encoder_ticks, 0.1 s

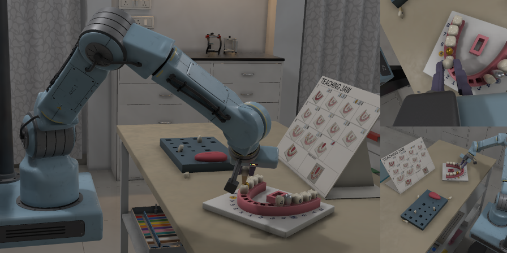R joints 74 47 50 100 -8 66 -124, 494 -221 107, 23 65 -72, 93 -36 -3, 18. Torso joints 522. Base. Camera 41 -1372 494, 26 94 -23, 96 -26 3
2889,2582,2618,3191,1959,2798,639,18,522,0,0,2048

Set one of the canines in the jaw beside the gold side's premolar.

2896,2605,2616,3194,1947,2778,613,13,522,0,0,2048
